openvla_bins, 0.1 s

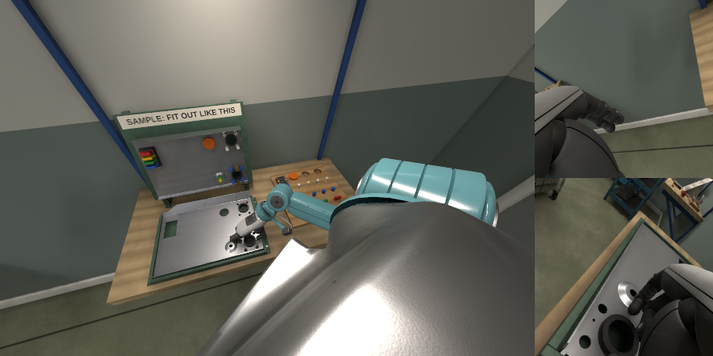R -63 223 630, -1 73 68, -98 14 -16, 31, tips 16 15 107, 16 79 108, 6 43 73. L -447 333 204, 0 69 72, 76 46 -45, 96, tips 15 12 123, 21 -106 124, 4 -106 125. Base. Head -50 46. Camera 633, 0 -69 -72

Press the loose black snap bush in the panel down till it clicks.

129 127 127 130 128 128 83 128 128 128 128 128 128 128 128 128 128 128 128 128 128 128 255 128 128 128 128 128 128 128 128 128 128 128 128 128 128
